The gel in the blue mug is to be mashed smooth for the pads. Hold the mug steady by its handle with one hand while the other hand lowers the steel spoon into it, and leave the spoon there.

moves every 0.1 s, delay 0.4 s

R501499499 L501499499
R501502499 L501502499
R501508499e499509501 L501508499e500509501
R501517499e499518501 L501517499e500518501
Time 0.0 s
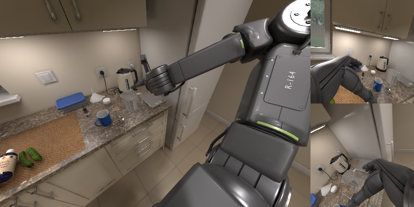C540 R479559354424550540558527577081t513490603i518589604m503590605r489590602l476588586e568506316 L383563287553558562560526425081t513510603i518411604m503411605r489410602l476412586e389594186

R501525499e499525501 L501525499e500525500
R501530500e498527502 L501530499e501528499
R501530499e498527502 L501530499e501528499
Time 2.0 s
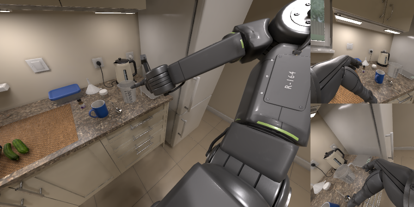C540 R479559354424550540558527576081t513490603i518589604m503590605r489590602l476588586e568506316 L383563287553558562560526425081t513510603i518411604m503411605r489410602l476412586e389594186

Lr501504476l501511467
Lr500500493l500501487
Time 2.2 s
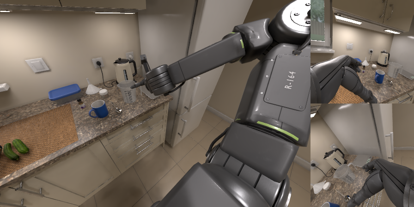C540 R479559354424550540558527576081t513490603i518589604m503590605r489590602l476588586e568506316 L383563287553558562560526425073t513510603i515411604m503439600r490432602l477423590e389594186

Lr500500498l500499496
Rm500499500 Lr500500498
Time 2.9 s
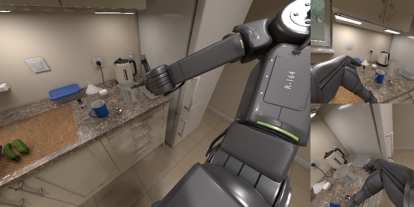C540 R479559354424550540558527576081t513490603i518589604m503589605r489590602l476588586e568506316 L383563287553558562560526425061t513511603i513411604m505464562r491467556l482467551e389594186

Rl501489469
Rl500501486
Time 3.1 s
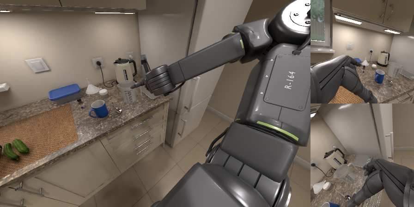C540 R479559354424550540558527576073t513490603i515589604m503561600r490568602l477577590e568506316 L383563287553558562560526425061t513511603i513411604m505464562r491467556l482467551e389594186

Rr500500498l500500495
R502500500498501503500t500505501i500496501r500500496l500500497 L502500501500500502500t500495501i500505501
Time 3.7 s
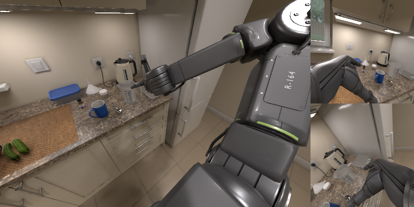C540 R479559354424550540558527576061t513490603i513589604m505537562r491534559l482533552e568506316 L383563287553558562560526425061t513510603i513411604m505464562r491467556l482467551e389594186

R517514503477507531500t500505500i500495500 L514504517500504521500t500488500i500513500
R516516502475508532500t500505500i500494500 L514504518500504523500t500488500i500512500
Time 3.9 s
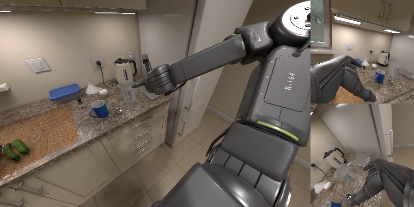C540 R480559354422548539558533575054t513494604i513585605m505537562r491534556l482533550e570507317 L384564287551560562559528424049t513503605i513419605m505464562r491467556l482467551e389594187

R514517502473508532500t500506500i500493500 L514505519499504523500t500490500i500510500
R510519502471508530500 L514505519499504523500t500492500i500505500
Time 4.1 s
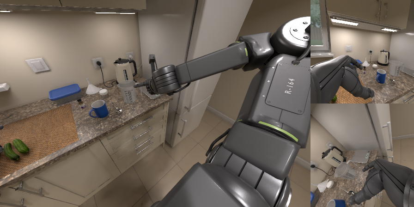C540 R482561354417541538554547570048t513497604i513580605m505537562r491534556l482533550e575513318 L385564290546564561555533424038t513496605i513427605m505464562r491467556l482467551e388593188

R506520502469508528500t500505500i500494500 L514505519499505523500t500501500
R501522502467510525500i499494500 L514506519499505523500t500496499i500507499m500500499r500500499l501500499
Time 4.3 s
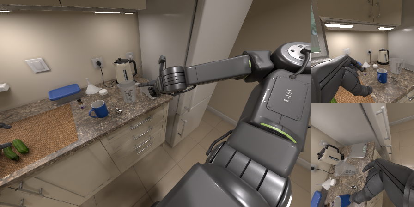C540 R484563355412530537547566559044t513500604i513578605m505537562r491534556l482533550e583524318 L387565293539570560549540422027t513488605i513435605m505464562r491467556l482467551e388593190

R496522503466512522500t500504500i500494500 L514506520498506523500t500497500i500501500m499500500r500499500
R490521504465515519500t500504500i500495500 L515506519498506522500t500495499i500503499
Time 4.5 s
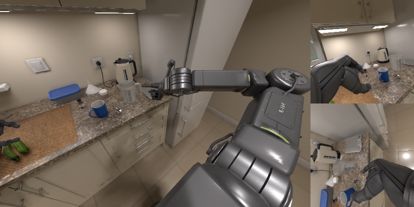C540 R487565355409519537535582545038t513504604i513573605m505537562r491534556l482533550e589540318 L389566296530575559541546421017t513482605i513441605m506464562r491467556l482467551e387592193

R485521506465518517500t500504500i500495500e489500511 L515506520497506522500t500499500i500498500m500500501
R482520508466521515500t500504500i500495500e477518516 L515506520497506522500
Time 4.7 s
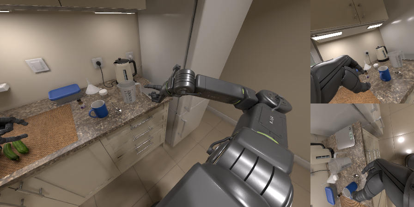C540 R487569356408511539522594526034t513507604i513570605m505537562r491534556l482533550e591559318 L391568300521579557531550419016t513481605i513442605m506464562r491467556l482467551e386592196

R477519509467522514500t500504500i500496500e466538518 L515506520497506522500i499498501
R473517510468523513500t500504500i500496500 L515506520496507522500
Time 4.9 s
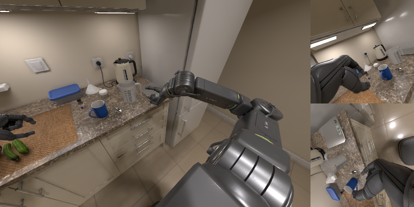C540 R486573357410507544510599504030t513509604i513566605m505537562r491534556l482533550e590567317 L393569303512582556522552418012t513478604i513445605m505464562r491466555l482467550e386591200

R471515510469524514500t500504500i500496500 L515507520496507522500r500501500
R470514510470526514500t500504500i500496500 L514507519496508522500
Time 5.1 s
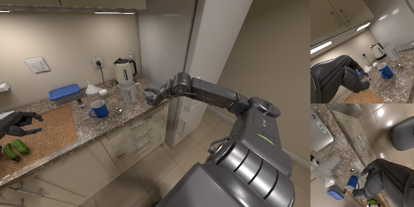C540 R484577359415509552500598482026t513511604i513563605m505537562r491534556l482533550e589566319 L395570307503584554511553416011t513477604i513445605m505464562r491466555l482467550e385591204

R471513510470526515500t500505500i500496500 L514507519495508521500
R471513511471527516500i500496500 L515506519495508521500
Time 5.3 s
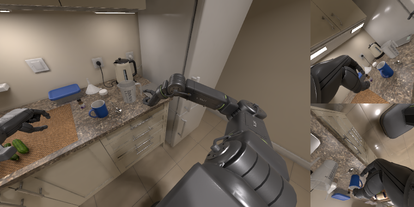C540 R480580361422514561488592463023t513513604i513560605m505537562r491534556l482533550e584572321 L398571311493585552501552415012t513478604i513443605m505464563r491466555l482467550e385590208

R472512512471527517500t500504500i500496500 L514506519495508521500
R473512513472527518500t500504500i500496500 L514506519494508521500
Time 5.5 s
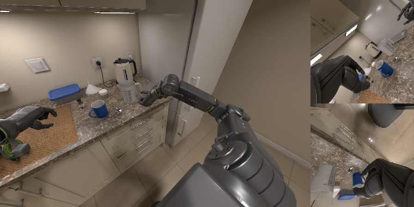C540 R475583363430520569474582449019t513516604i513558605m506537562r491534556l482533550e576580324 L400573314484585550490549413012t513478604i513443606m505464563r492466555l482467550e385589212

R473511513472526518500t500505500i500496500 L514507519494508521500
R474511514472526519500t499505500i500496500 L514507519493509521500
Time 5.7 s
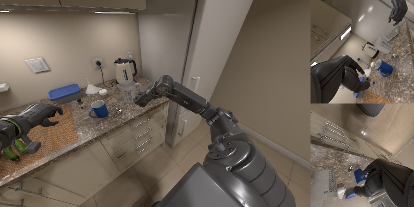C540 R470586365440528575459569441015t513518604i513556605m506537562r491534556l482533550e569586326 L402574318475584548480544412012t513478604i513443606m505464563r492467555l482467550e386587216

R475511514472526519500t499505500i500495500 L514507518493509520500
R476512514472526520500t500505500 L513506517493509519500
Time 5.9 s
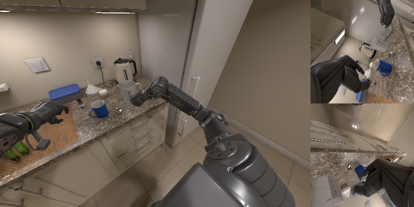C540 R465588368449536578442553438012t513520604i513553605m506537562r491534556l482533550e562591326 L404575322467582547471538412012t513478604i513443606m505464563r492467555l482467550e386586221

R477512514472525520500t500505500 L511505514494508517500
R478513514472525520500t500505500 L509504511495507514500
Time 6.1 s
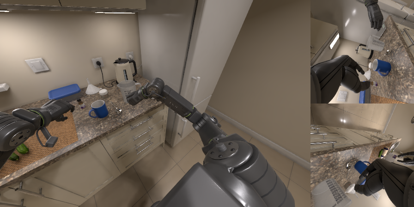C540 R461591370457545579428536440008t513523605i513551605m506537562r491534556l482533550e556595326 L406577325459579545462530412012t513478604i513443606m505464563r492467555l482467550e387584225

R479513515471524520500t500503499i500496499l500500499 L507502508496505510500
R480514515471524521500t501507497i502492497m500500498r500500498l500500498 L504502505497503507500
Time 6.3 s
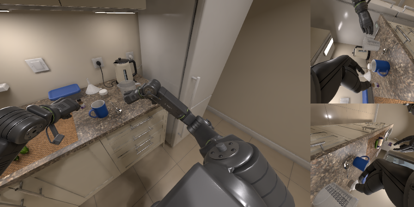C540 R456593373464554576416517448004t512526605i513548605m506537562r491534556l482533550e549599325 L408578329452576544454521414012t513478604i513443606m505464563r492467555l482467550e388582229

R481515515471524521500t500501500i500501500m499500500r500500499l501500500
R482516514471523521500m500500501l500500501 L501500500500501501500
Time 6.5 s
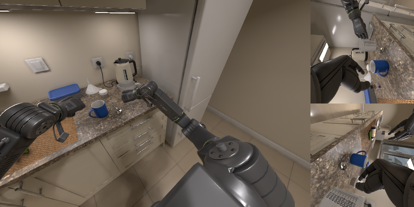C540 R452596375468563571408499460000t513529605i514547605m506537562r491534556l482533550e543603323 L410579331446572543448512415012t513478604i513443606m505464563r492467555l482467550e389580233

R483518514470523521500m500500501r500500501l500500501
R485518513471521519500
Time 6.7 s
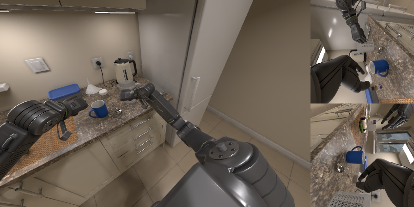C540 R448599378470571563405482475000t513531604i514545605m506537562r491534556l482533550e537606321 L411579333443570543445507417012t513478604i513443606m505464563r492467555l482467550e389578235

R488519512474518517500
R491516509478514513500e484502494
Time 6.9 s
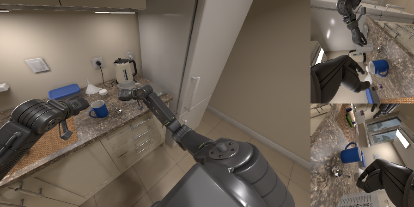C540 R444602380469578554406467494000t513532604i514544605m505536562r491534555l482533549e531608318 L411579334442569543444505417012t513478604i513443606m505464563r492467555l482467550e390578236

R494514507483511510500e491500498
R497509505489508507500
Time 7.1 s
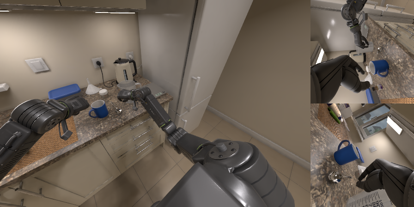C540 R441605382465583543411456513000t513532604i514546605m505537562r491534555l482533550e525610315 L411579334442569543444505417012t513478604i513443606m505464563r492467555l482467550e390578236

hold
hold
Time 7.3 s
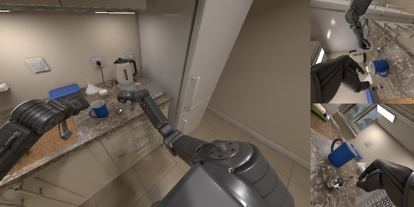C540 R438608384461586533418451529000t513532604i514547605m505537562r491534556l482533550e520611313 L411579334442569544444505417012t513478604i513443606m505464563r492467555l482467550e390578236

hold
R501499499500500500500
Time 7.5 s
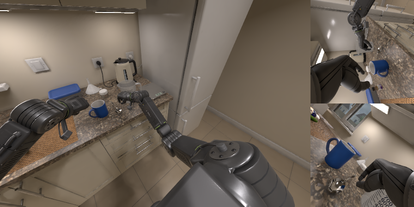C540 R437610385458587526423450539000t513532604i514547605m505537562r491534556l482533550e518611312 L411579334442569544444505417012t513478604i513443606m505464563r492467555l482467550e390578236

hold
hold
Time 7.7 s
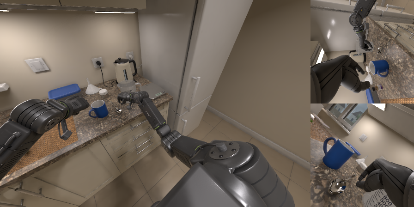C540 R437611385456586525425450543000t513532604i514547605m505537562r491534556l482533550e518611312 L411579334442569544444505417012t513478604i513443606m505464563r492467555l482467550e390578236

hold
R501498498 L501499498
R502498498
L501499498
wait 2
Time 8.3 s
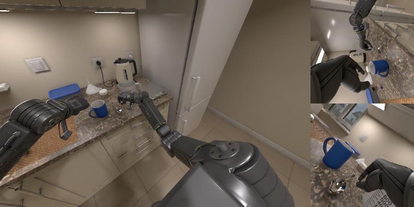C540 R437611385456586525425450543000t513532604i514547605m505537562r491534556l482533550e518611312 L411579334442569544444505417012t513478604i513443606m505464563r492467555l482467550e390578236

R498504502502500499500
R495509504504501498500
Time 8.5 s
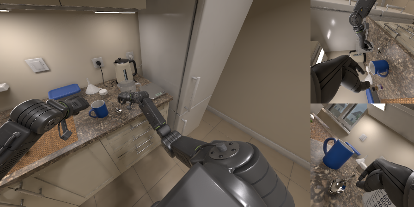C540 R437611385456586525425450543000t513532604i514547605m505537562r491534556l482533550e518612312 L411579333442569544444505417012t513478604i513443606m505464563r492467555l482467550e390578236

R492516507507502496500
R491520507509502496500
R492522505510502495500
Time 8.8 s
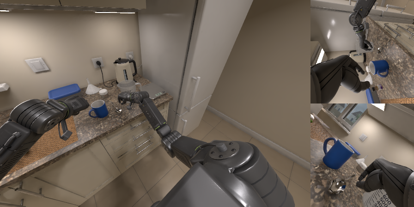C540 R437611385456586525425450543000t513532604i514547605m505537562r491534556l482533550e518612312 L411579333442569544444505417012t513478604i513443606m505464563r492467555l482467550e390578236

R493521502510502496500
R495517498
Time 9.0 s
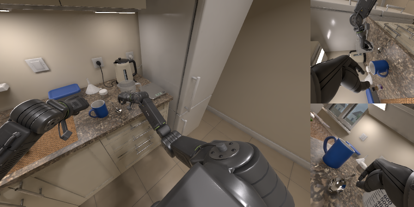C540 R436612386457586526424450542000t513532604i514547605m505537562r491534556l482533550e517611312 L411579333442569544444505417012t513478604i513443606m505464563r492467555l482467550e390578236

R496511495
R497505492499500500500
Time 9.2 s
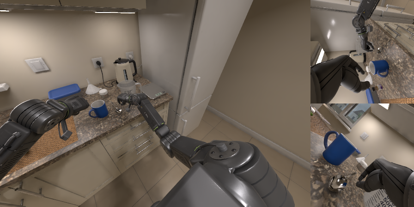C540 R435616388460586531424450541000t513532604i514547605m505537562r491534556l482533550e516611311 L411579333442569544444505417012t513478604i513443606m505464563r492467555l482467550e390578236

R496502490497499501500
R494500487494499503500
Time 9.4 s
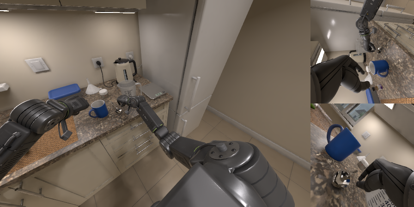C540 R434620389463585537423449538000t513532604i514547605m505537562r491534556l482533550e516612310 L411579333442569544444505417012t513478604i513443606m505464563r492467555l482467550e390578236

R493499483492498504500
R492499481491498504500
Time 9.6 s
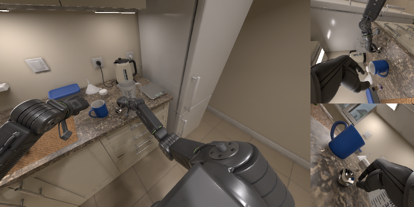C540 R433622388464584539423449538000t513532604i514547605m505537562r491534556l482533550e515613309 L411579333442569544444505417012t513478604i513443606m505464563r492467555l482467550e390578236

R491498480491498504500
R490499479493499503500
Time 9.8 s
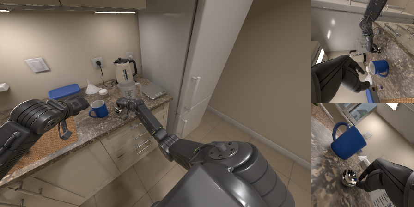C540 R432623387463585538423449538000t513532604i514547605m505537562r491534556l482533550e515613308 L411579333442569544444505417012t513478604i513443606m505464563r492467555l482467550e390578236

R490499479496499502500
R491499480e498504492
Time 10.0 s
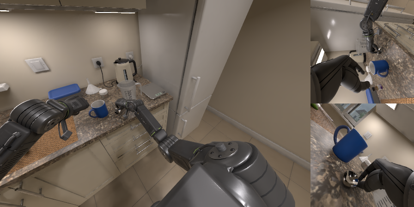C540 R431623384461586534423449540000t513532604i514547605m505537562r491534556l482533550e514614307 L411579333442569544444505417012t513478604i513443606m505464563r492467555l482467550e390578236

R493499483499499501500
R495499487
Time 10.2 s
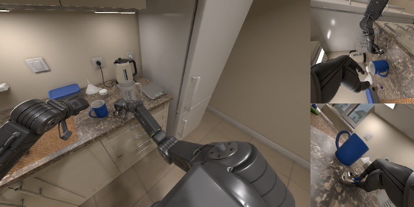C540 R429623381459586529424450541000t513532604i514547605m505537562r491534556l482533550e514615306 L411579333442569544444505417012t513478604i513443606m505464563r492467555l482467550e390578236

R497499490
R500498495498500501500
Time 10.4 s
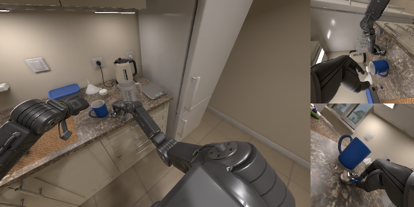C540 R427623377457587526425450543000t513532604i514547605m505537562r491534556l482533550e512616304 L411579333442569544444505417012t513478604i513443606m505464563r492467555l482467550e390578236

R503496501496499502500
R505491509492497504500
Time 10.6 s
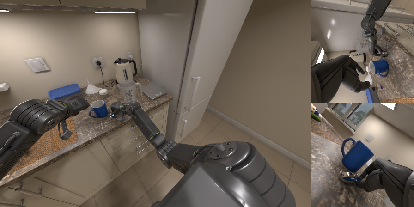C540 R426623374457587525425450543000t513532604i514547605m505537562r491534556l482533550e513616303 L411579333442569544444505417012t513478604i513443606m505464563r492467555l482467550e390578236

R505486515489496506500
R499483521487495507500
